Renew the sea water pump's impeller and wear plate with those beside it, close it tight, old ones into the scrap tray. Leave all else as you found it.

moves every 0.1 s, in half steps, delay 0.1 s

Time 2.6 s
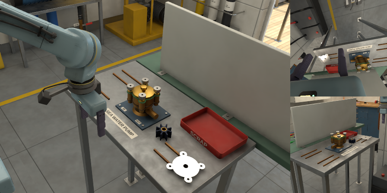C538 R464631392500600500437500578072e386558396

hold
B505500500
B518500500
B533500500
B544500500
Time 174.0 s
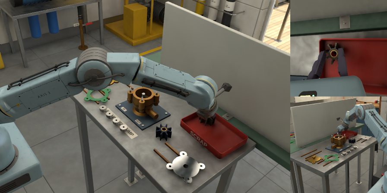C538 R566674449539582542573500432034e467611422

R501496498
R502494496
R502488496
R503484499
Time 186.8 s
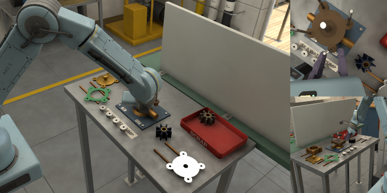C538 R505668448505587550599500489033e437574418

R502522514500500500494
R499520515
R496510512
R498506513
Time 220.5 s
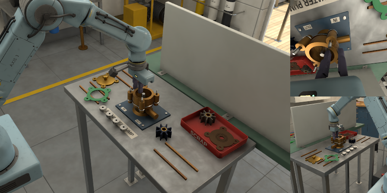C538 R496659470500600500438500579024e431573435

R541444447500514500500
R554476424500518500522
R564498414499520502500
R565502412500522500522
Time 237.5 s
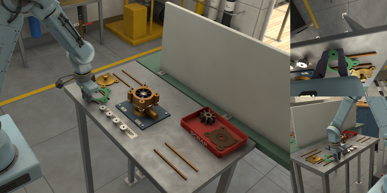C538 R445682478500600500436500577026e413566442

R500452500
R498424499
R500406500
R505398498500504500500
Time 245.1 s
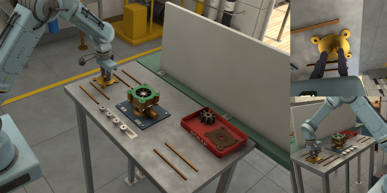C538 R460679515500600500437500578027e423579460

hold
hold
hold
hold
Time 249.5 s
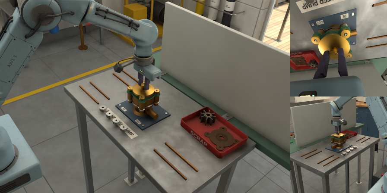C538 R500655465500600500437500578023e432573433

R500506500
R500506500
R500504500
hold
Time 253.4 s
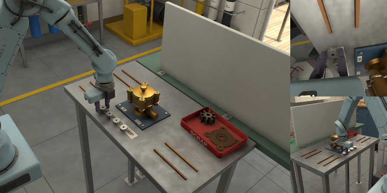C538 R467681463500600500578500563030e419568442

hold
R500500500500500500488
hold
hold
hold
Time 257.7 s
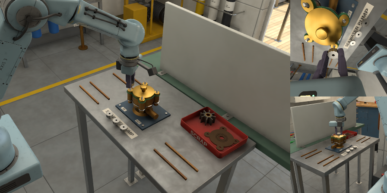C538 R489653461500600500468500405024e427568420

hold
R502500501
R502502501
R499506502
R499506502
R500508500
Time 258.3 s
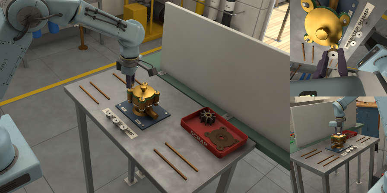C538 R489654461500600500468500405024e428568421

R501508498
R500508500
R500508500
R500506500
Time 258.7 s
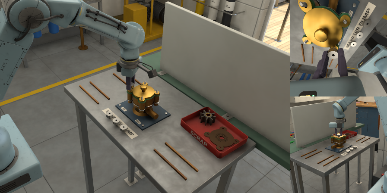C538 R489656461500600500468500405024e429569421

hold
hold
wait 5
R496500503500544500500
R493502505500588500500
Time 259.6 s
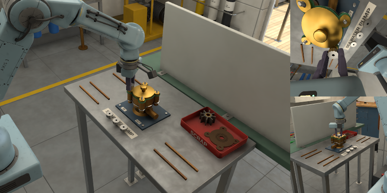C538 R489656461500600500464500407024e428568421

R492502507500606500500
R494502508500608500500
R495502511500608500500
R497502510500604500500
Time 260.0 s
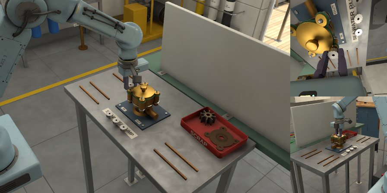C538 R488656463500600500408500461024e425567427

R501502512500606500500
R504502511500606500500
R504502511500608500500
R506502510500606500500
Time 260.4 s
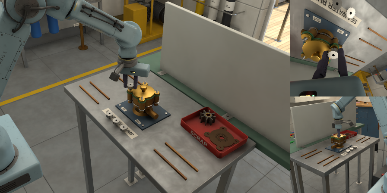C538 R488656465500600500408500540024e423568433

R507502508500606500500
R510502507500608500500
R512502504500608500500
R511502501500610500500
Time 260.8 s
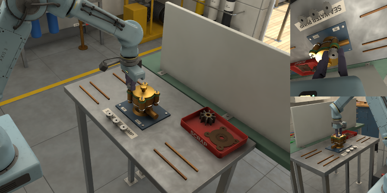C538 R489656467500600500466500594024e422569439

R512502499500612500500
R511502496500614500500
R512504495500616500500
R509504491500618500500
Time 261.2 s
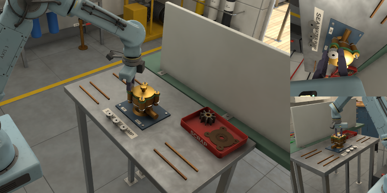C538 R492656467500600500549500587024e422571445

R507504490500618500500
R505504489500616500500
R502504487500616500500
R499504488500616500500
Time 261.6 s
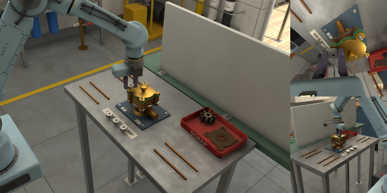C538 R493656464500600500599500515024e420572451

R496504489500616500500
R494504490500614500500
R493504492500612500500
R494504495500576500500
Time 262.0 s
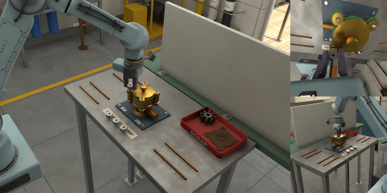C538 R493656462500600500575500434024e417575458

R498504499500530500510
R500504500500506500509
hold
hold
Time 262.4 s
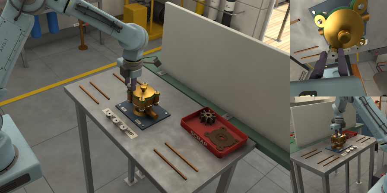C538 R492657461500600500556500417034e416575460

R499500502500496500500
R505500503500460500500
R512498504500412500500
R512498508500388500500
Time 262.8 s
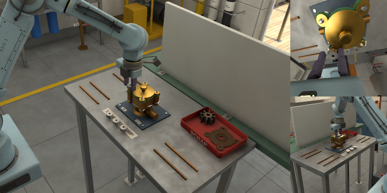C538 R493657462500600500573500432034e418574457

R507498513500384500500
R503500515500384500500
R501500516500384500500
R496500516499386502500
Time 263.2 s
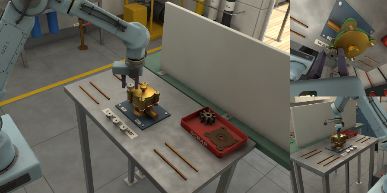C538 R494656464500600500599500514034e421572450

R493498514500382500500
R488498510500382500500
R485500508500386500500
R485502508500386500500
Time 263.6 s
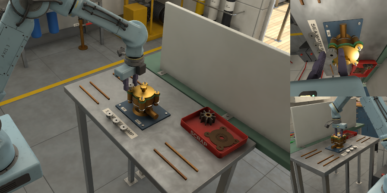C538 R492656467500600500551500586034e422570443

R485500503500388500500
R485500499500390500500
R485500495500388500500
R488498494500392500500
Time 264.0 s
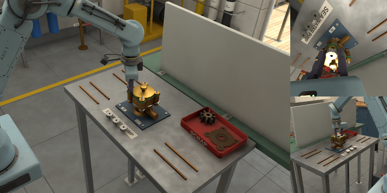C538 R489656468500600500468500595034e423569437

R488500492500392500500
R490500488500396500500
R494500486500394500500
R497500485500394500500
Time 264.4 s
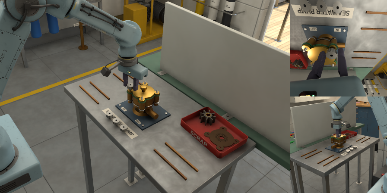C538 R487656466500600500409500542034e423567431

R498500486500396500500
R500500487500396500500
R505500487500400500500
R507500486500398500496
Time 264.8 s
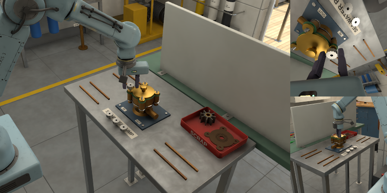C538 R487656463500600499407500464034e425567425

R510500489502398501500
R513500496502398501500
R513500500500414500488
R506500501500456500500
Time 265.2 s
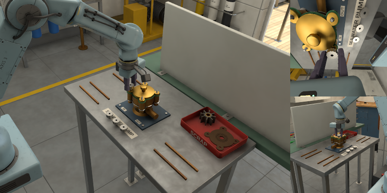C538 R489656461500600500458500409028e429569421

hold
hold
hold
R498500499500500500490
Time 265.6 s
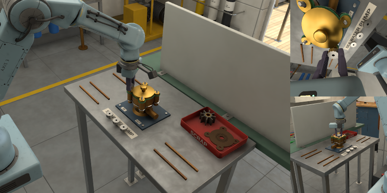C538 R489656461500600500469500405025e429569420

hold
hold
R495500502500546500500
R491502504500590500500
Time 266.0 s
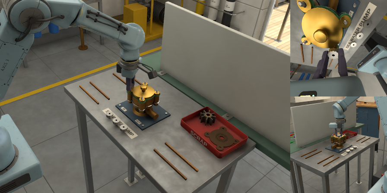C538 R489656461500600500464500407024e428568421

R492502507500604500500
R493502510500606500500
R495502511500606500500
R496502512500606500500
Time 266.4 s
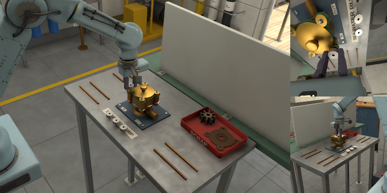C538 R487656463500600500405500470024e425567427

R499502511500606500500
R503502513500604500500
R504502511500608500500
R506502510500606500500
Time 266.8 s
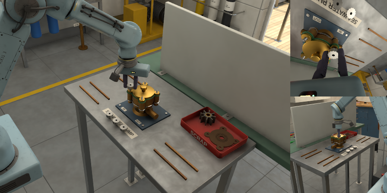C538 R488656465500600500408500539024e423568432

R509502509500608500500
R510502507500608500500
R511502505500612500500
R513502502500610500500
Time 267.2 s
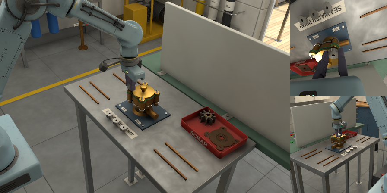C538 R489656467500600500467500594024e422569439

R512502499500610500500
R513502497500612500500
R512502495500614500500
R511502492500616500500
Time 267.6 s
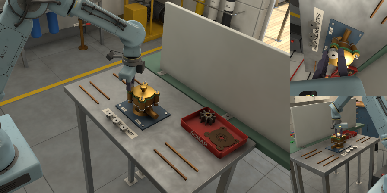C538 R492656466500600500559500581024e422571445

R507502490500616500500
R505502489500616500500
R502502487500616500500
R500502487500616500500
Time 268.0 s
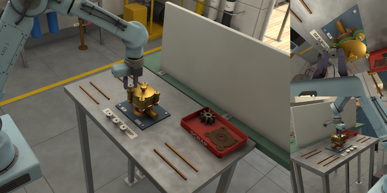C538 R493656464500600500599500515024e420572451

R497502487500616500500
R495502488500618500500
R492502489500614500500
R494502495500576500500
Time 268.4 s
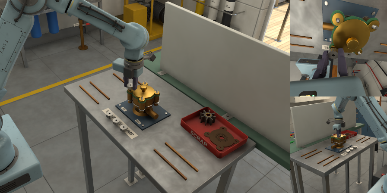C538 R493656462500600500574500433024e417575459

R496502498500528500510
R498502499500504500509
hold
hold
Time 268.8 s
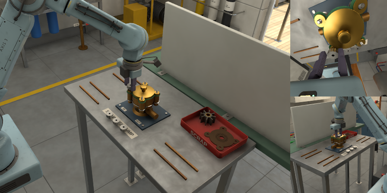C538 R492657461500600500556500417034e416575460

R501500503500496500500
R505500503500460500500
R512500504500412500500
R513500509500388500500
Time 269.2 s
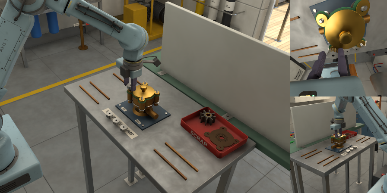C538 R493657462500600500574500432034e418574457

R509500513500386500500
R503500515500384500500
R499498515500382500500
R495500515500384500500
